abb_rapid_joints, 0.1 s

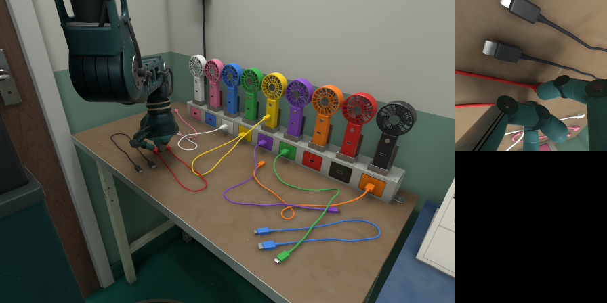R joints -43 -4 87 -7 -95 -31, 284 217 18, 12 42 -90, 25 87 44, 25, tips 0 29 105, 14 8 137, -14 8 137. Torso joints 831. Base. Camera -111 -419 439, 64 58 -50, 68 -73 1
MoveAbsJ [-42.9,-4.1,87.3,-7.2,-95.4,-31.2], vmax, fine, tool0;
g_MoveTo 24.8;
Set_thumb [0.0,29.3,105.0];
Set_index [14.1,8.1,136.7];
Set_middle [-14.3,8.2,136.8];
Set_torso [830.6];
Set_base [0.0,0.0,0.0];

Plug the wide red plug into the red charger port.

MoveAbsJ [-43.3,-3.2,83.6,-7.2,-92.6,-30.8], vmax, fine, tool0;
g_MoveTo 24.6;
Set_thumb [0.0,29.2,104.9];
Set_index [13.9,8.3,136.7];
Set_middle [-13.9,8.3,136.8];
Set_base [0.2,0.0,0.0];
